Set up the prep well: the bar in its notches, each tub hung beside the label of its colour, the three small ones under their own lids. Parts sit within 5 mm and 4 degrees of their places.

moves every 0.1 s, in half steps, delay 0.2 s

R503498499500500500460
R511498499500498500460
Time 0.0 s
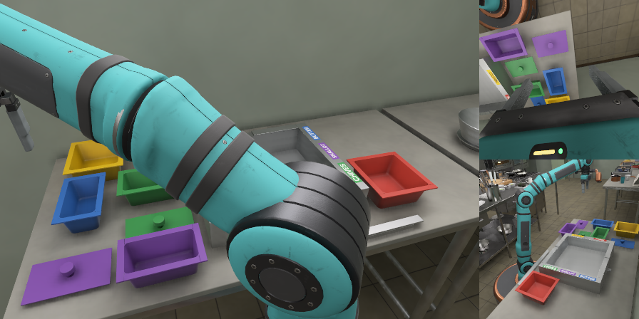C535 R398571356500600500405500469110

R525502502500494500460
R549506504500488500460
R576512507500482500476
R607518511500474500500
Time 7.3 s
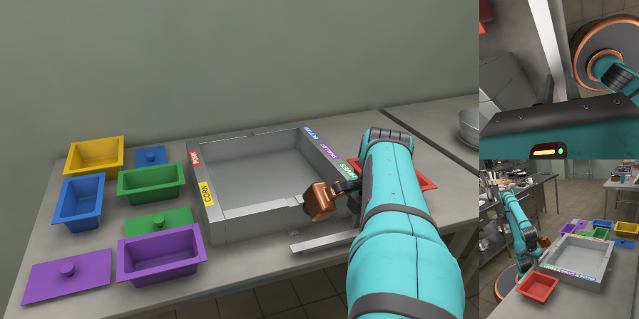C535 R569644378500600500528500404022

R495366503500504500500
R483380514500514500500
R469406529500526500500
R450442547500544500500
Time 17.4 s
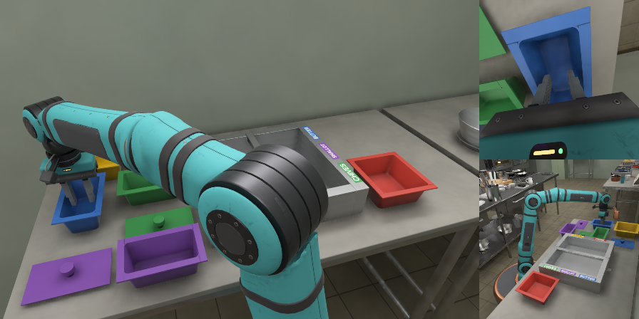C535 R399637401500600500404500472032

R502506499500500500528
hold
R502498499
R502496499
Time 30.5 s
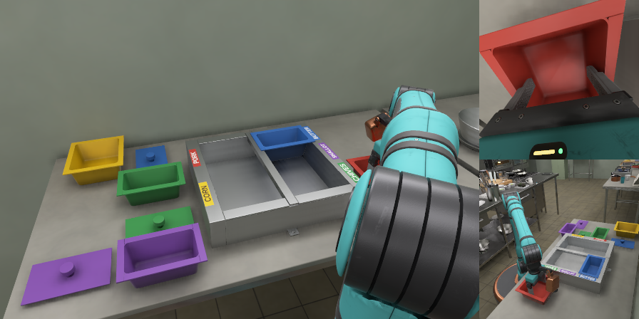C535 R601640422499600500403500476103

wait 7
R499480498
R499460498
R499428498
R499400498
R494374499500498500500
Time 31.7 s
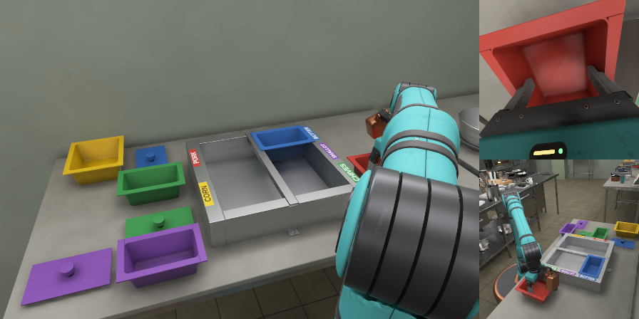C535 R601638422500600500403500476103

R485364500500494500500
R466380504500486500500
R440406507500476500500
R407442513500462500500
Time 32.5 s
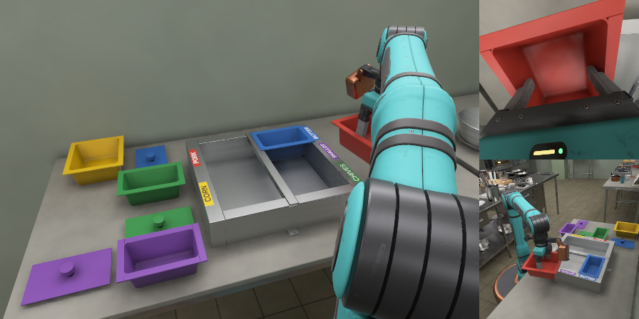C535 R584607425500600500412500452103

R337498526500432503500
R336498526500432503500
R336498527500432503500
R335498529501432502500
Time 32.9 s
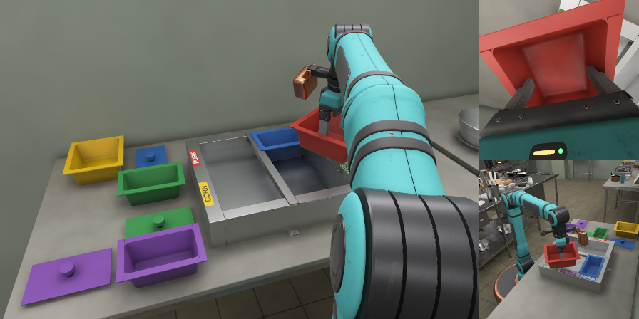C535 R557607430501600500437500423103

R335498527501432502500
R334498528501432502500
R336498526501432502500
R340498527499434502500
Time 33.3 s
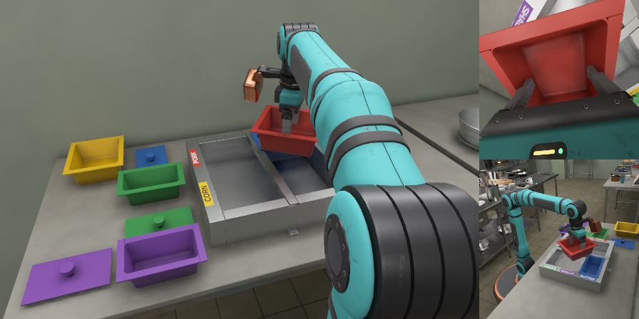C535 R533607435501600500467500405103

R348500525498438502500
R369506522500446502500
R391516517500456502500
R426528512500470502500
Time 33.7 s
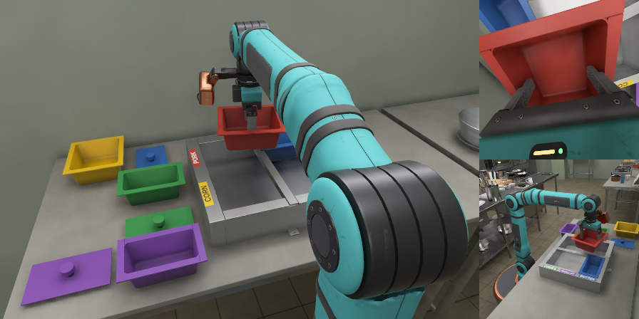C535 R503607440501600500510500401103

R456538507500482502500
R479538503
R494528500
R499518498
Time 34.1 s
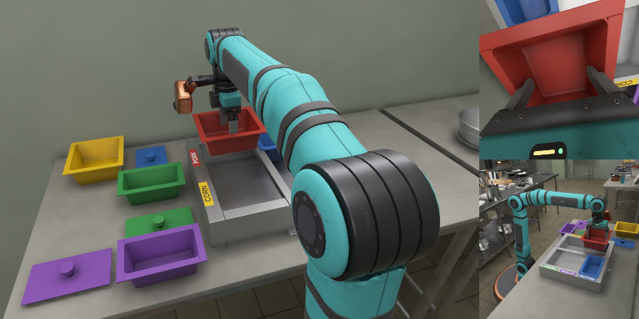C535 R491612442500600500527500404103

R501512498
hold
hold
hold
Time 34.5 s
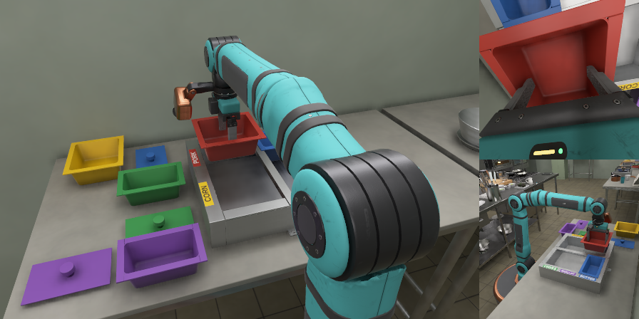C535 R490616442500600500528500404103

hold
hold
hold
R502498499
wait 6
R501510498500498500500
R501528496
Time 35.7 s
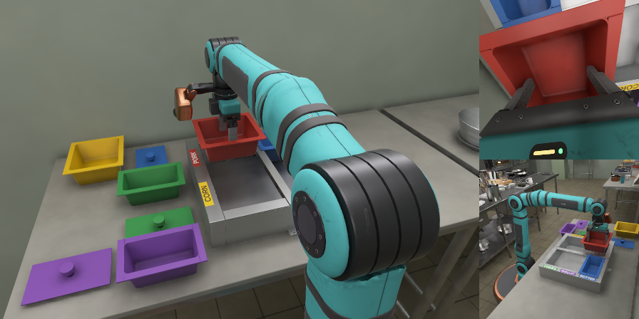C535 R490616442500600500528500404103

R501554496
R501570498
R501570498
R501560498
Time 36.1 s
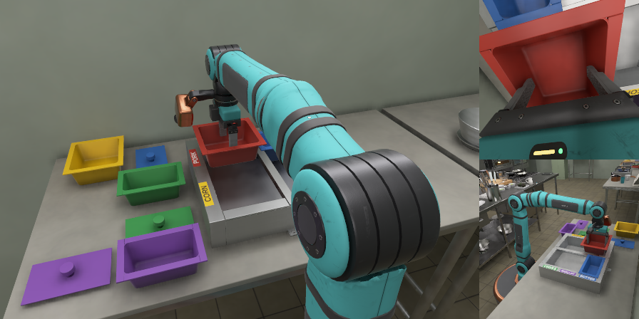C535 R490622442500600500529500404103

R501542498
R501528498
R501518498
R501510498
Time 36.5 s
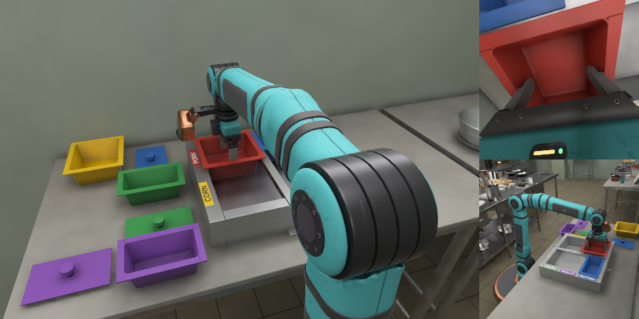C535 R490632442500600500529500404103

hold
hold
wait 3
R501500498502500501490
R501500498502500501490
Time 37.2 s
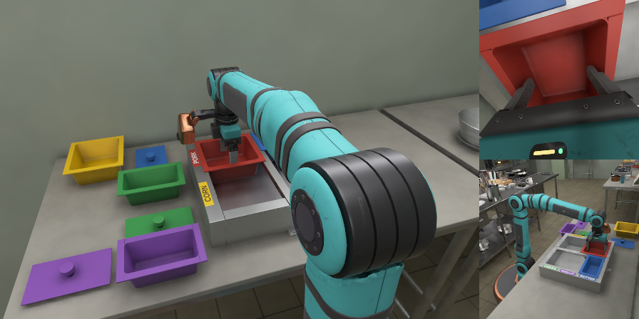C535 R490634442500600500529500404103

R501500498502500501490
R501498498500500500494
hold
hold
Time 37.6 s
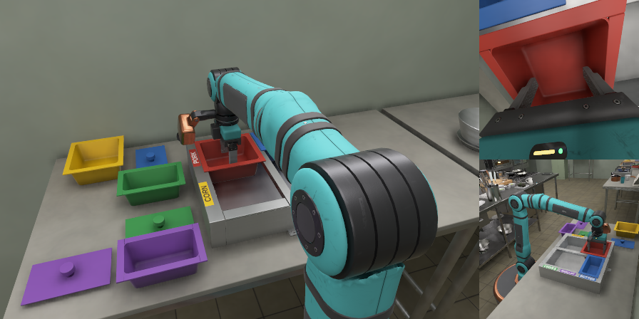C535 R490635442500600500529500404087

hold
R501496498
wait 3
R501482498
R501464498
R501432498
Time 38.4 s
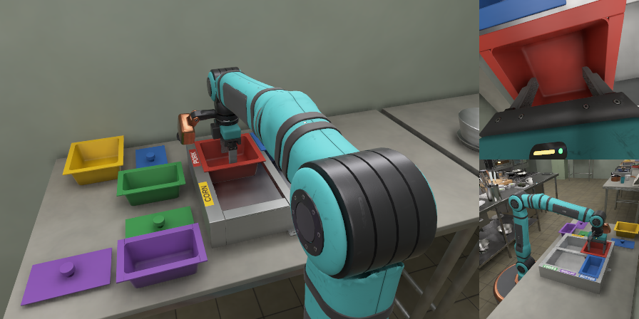C535 R490634442500600500529500404087

R495406496
R477398487
R451404475500500500460
R416434458500502500460
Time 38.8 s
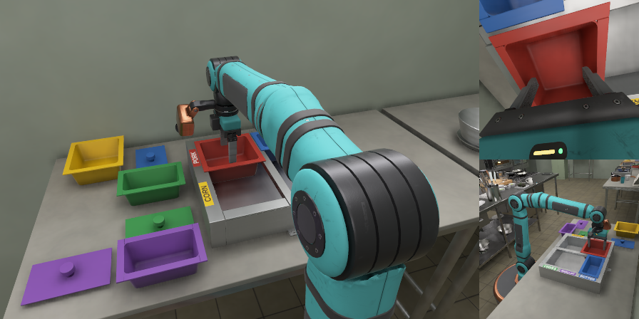C535 R490625442500600500529500404087

R387460446500502500460
R364484437500502500475
R355498433
R352506430
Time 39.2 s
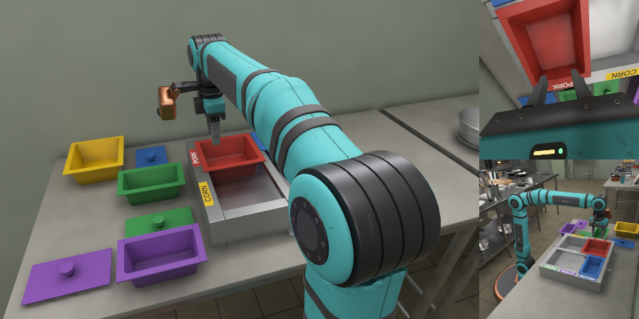C535 R478613437500600500528500404038

R355514431500502500500
R370530438
R392546450499502502500
R428556467
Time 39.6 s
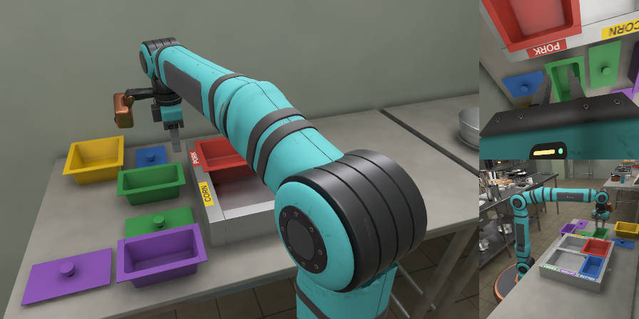C535 R454613426501600500527500404032

R462556481
R486546492
R497534495
R501520498
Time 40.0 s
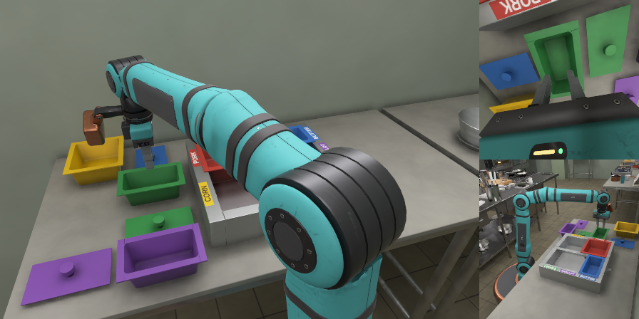C535 R439622419501600500526500404032

R502512499
hold
hold
hold
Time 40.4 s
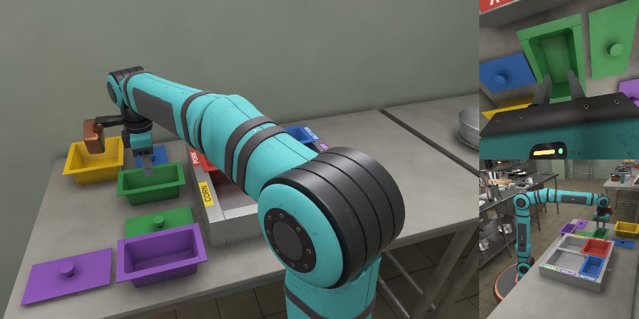C535 R438627419500600500526500404032

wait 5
R504508499
R504522499
R502540499
R502550499
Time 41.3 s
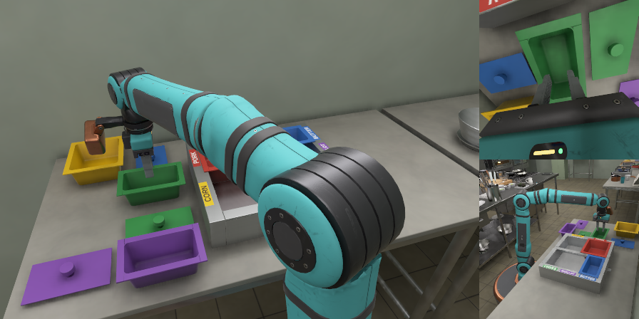C535 R438627419500600500526500404032

R502550499
R502540499
R502528499
R501518498
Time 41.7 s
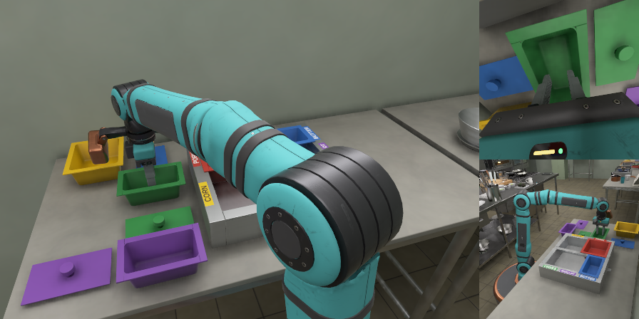C535 R439635419500600500526500404032

R501512498
R502508499500500500528
R502502499
hold
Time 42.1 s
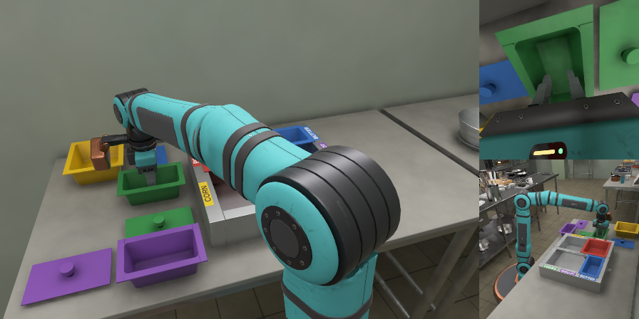C535 R439640419500600500526500404032

hold
R502496499
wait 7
R502482499
R502466499
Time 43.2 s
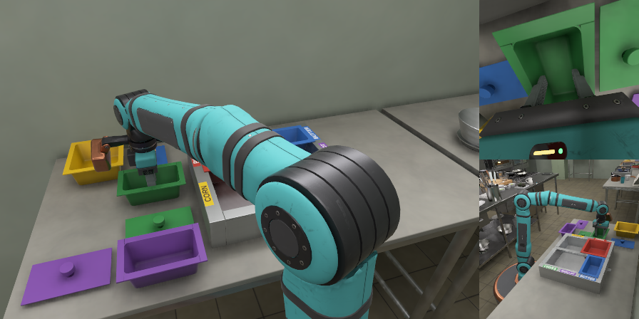C535 R439640419500600500526500404049

R502436499
R502410499
R504382499
R513368497
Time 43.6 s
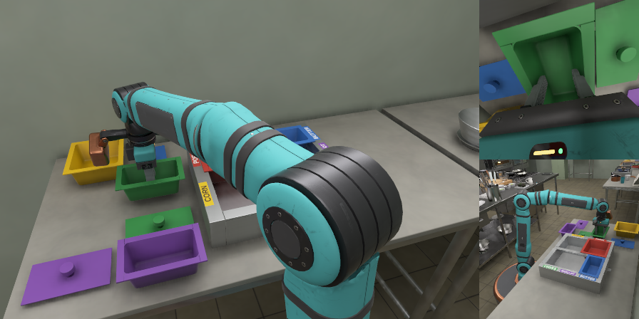C535 R439634419500600500526500404049

R535378495
R562400492
R598434490
R628460487
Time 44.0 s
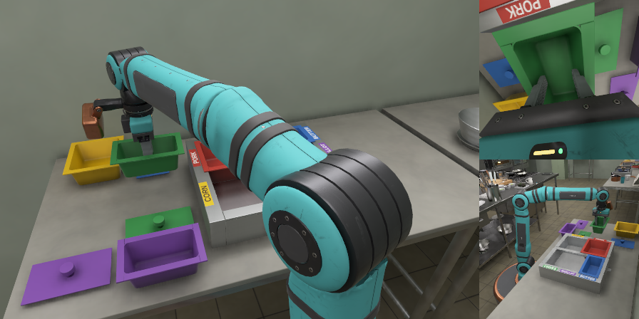C535 R442614418500600500526500404049

R647480484
R654492484500498500500
R656498484
R656498485
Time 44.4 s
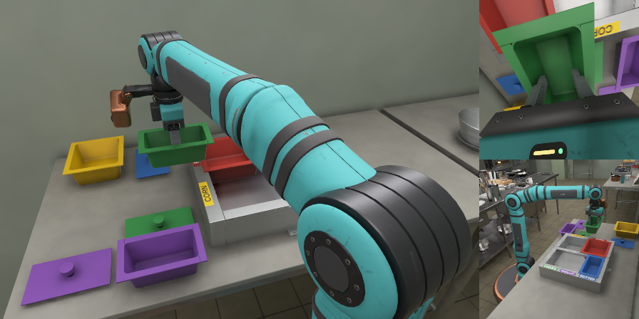C535 R463607417499600500527500404049

R656498483
R657498482
R656500484
R656500483
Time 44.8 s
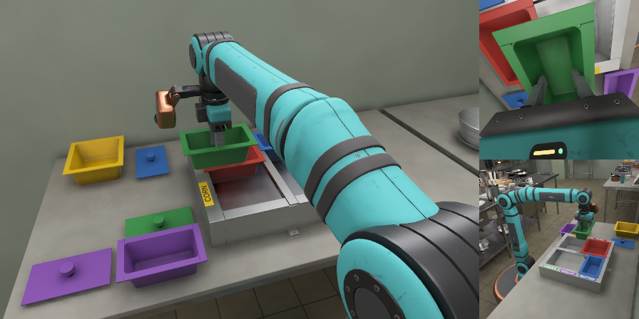C535 R489607414499600500527500404049

R656498483
R656498483
R656498483501498496500
R652502484
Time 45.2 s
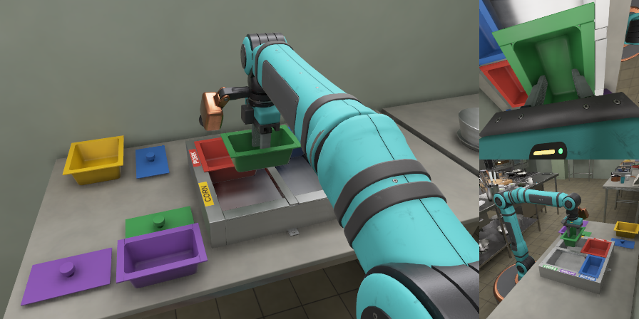C535 R515607412499600500527500404049

R637512485
R617520486
R580532490
R545536495
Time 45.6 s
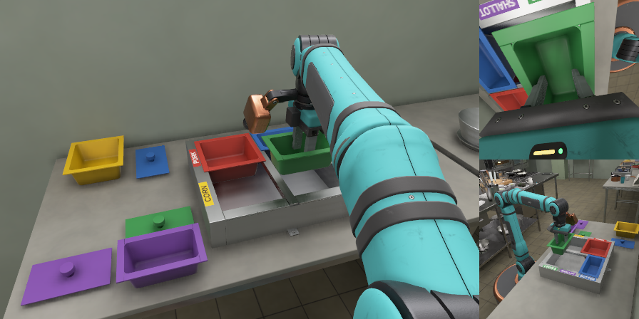C535 R539608409499600500528501404049

R520534497
R507526498
R501516498
R500510500500500500500
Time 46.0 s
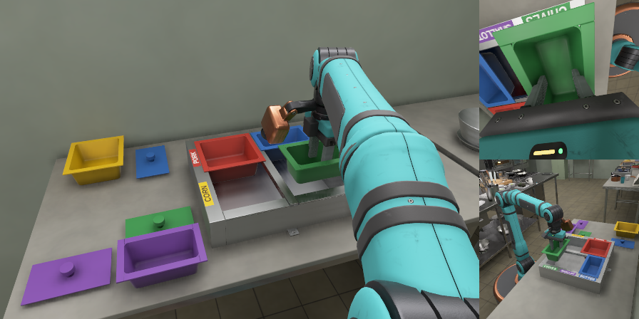C535 R547614408500600500528500404049

hold
hold
hold
hold
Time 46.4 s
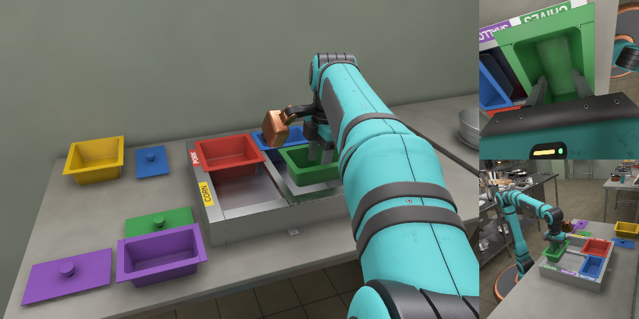C535 R547616409500600500528500404049

hold
hold
R497498495
hold
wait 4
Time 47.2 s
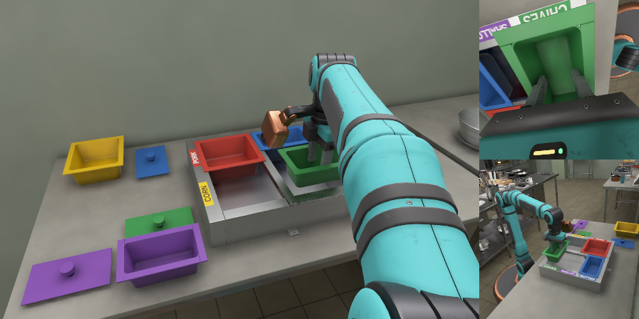C535 R547616408500600500528500404049

hold
R501498498
R501510498
R501528498
R499552498
R498568499
R499570498
R501560498
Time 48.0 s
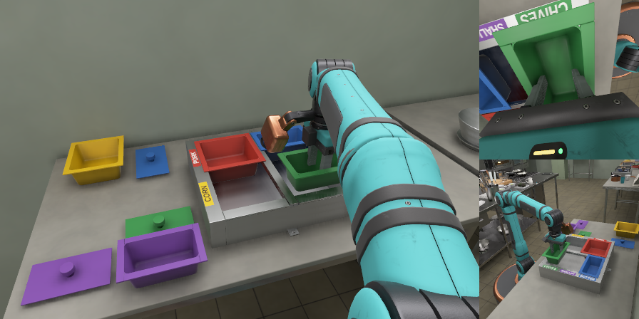C535 R547621408500600500528500404049

R501542498
R501528498
R501516498
R499510498
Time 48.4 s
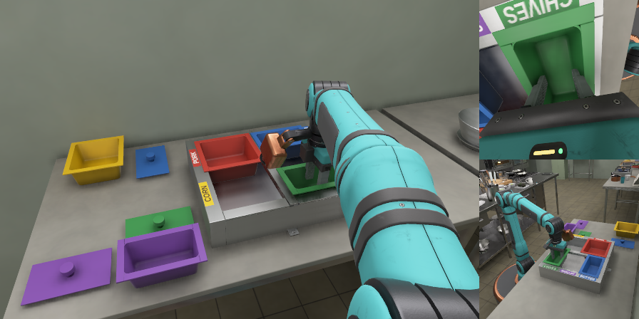C535 R547632408500600500528500404049

hold
R499502498
hold
hold
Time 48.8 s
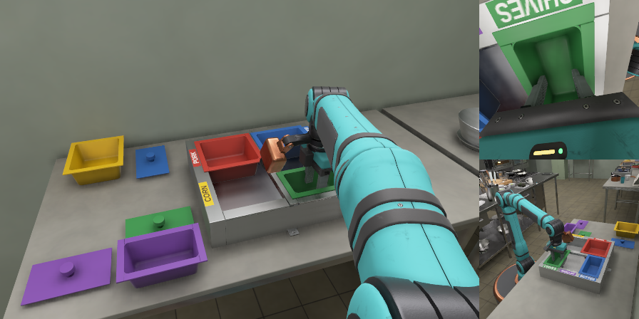C535 R547634408500600500528500404049

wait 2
R501502498502500501490
R501502498502500501490
R501500498502500501490
R499496498502500501493
hold
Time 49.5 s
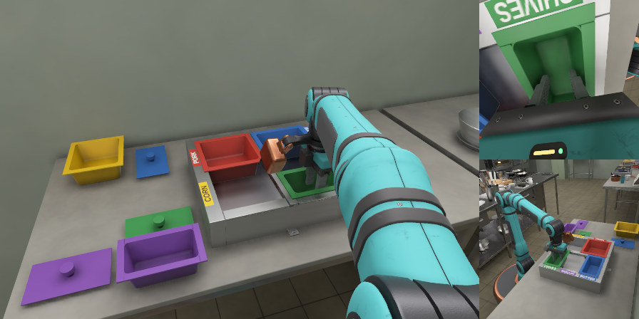C535 R547635408500600500528500404039

R501498498500500500500
hold
hold
hold
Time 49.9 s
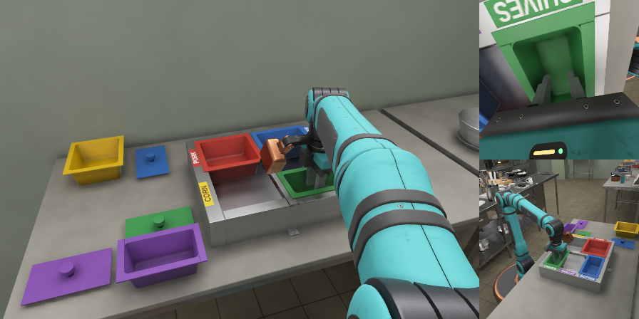C535 R547635408500600500528500404032

R499484498
R499466498
R499436498
R497414497
R483402489
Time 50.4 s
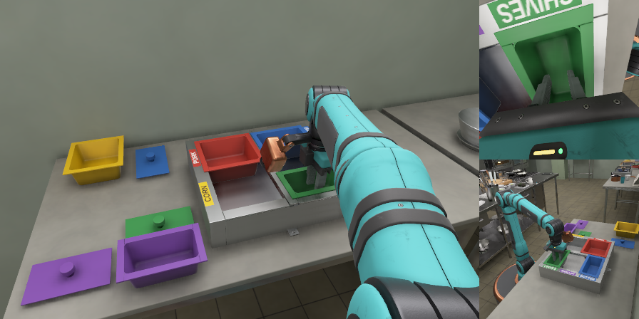C535 R547633408500600500528500404032

R463404477
R431426459
R404452442
R383476432
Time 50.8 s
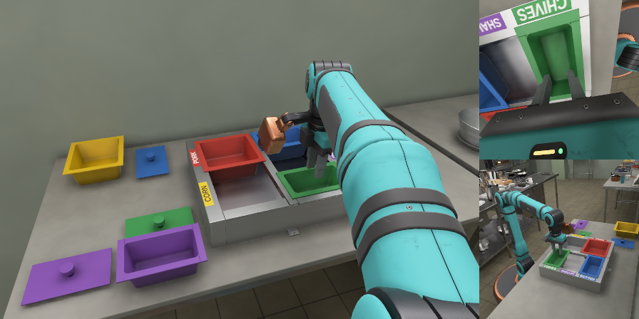C535 R545618407500600500528500404032

R372492424
R367500421
R365502420
R365502420
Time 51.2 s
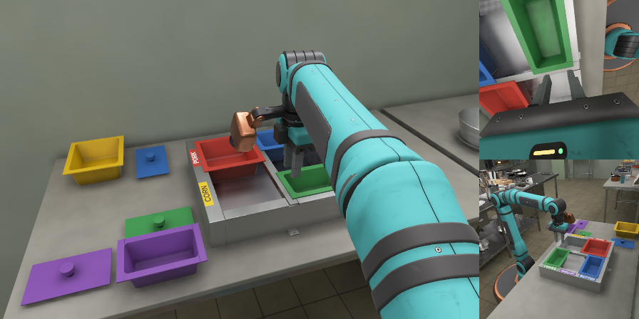C535 R530612398501600500528500404032

R365504420
R365504420
R366504420
R364504419
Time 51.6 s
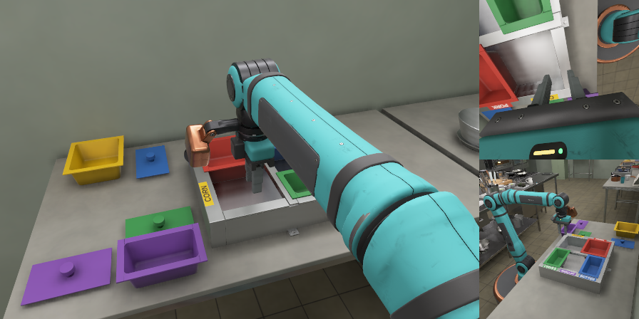C535 R504612384501600500528500404032

R364504419
R366508420
R371516423
R389532433
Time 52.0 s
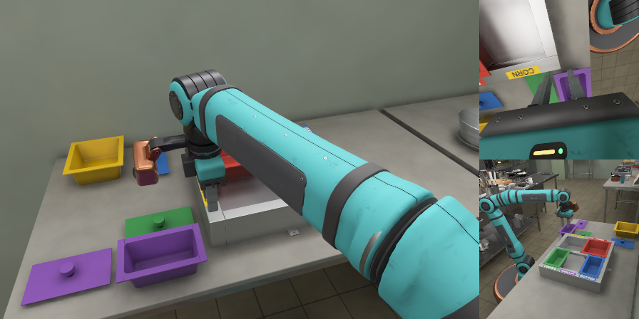C535 R481613371501600501528500404032

R411548448
R445554467
R472552481
R490542493
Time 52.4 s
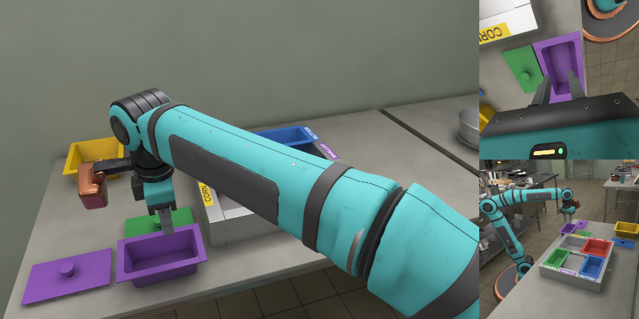C535 R462618359501600501528500404032

R497530497
R501518498
R501510498
hold
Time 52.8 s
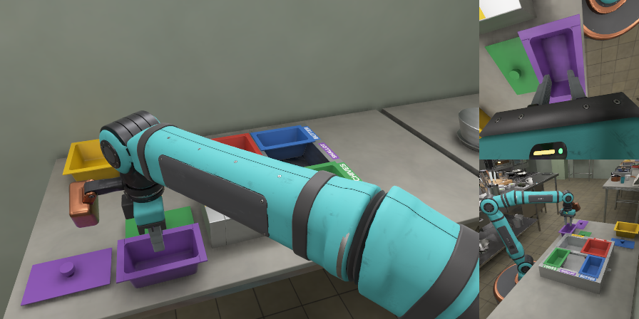C535 R458626357500600500528500404032

R501502498
hold
hold
hold
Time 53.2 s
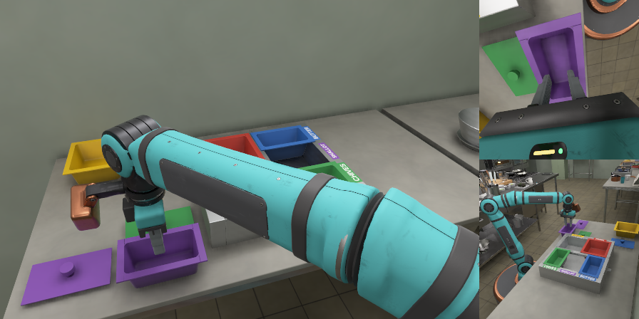C535 R458627357500600500528500404032

hold
hold
R502498499
hold
hold
R502500499
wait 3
R501508498
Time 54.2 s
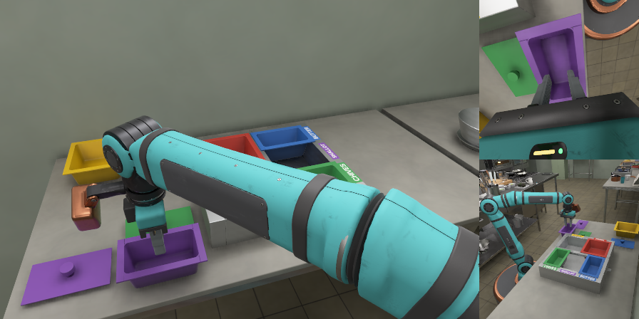C535 R458627357500600500528500404032

R501522498
R501540498
R502550499
R502550499
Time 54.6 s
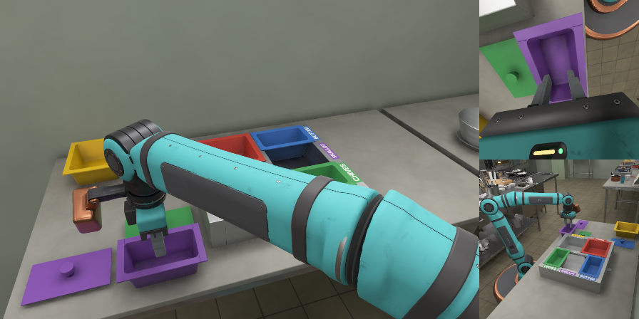C535 R458630357500600500528500404032

R502540499
R500528500
R501520498
R501512498
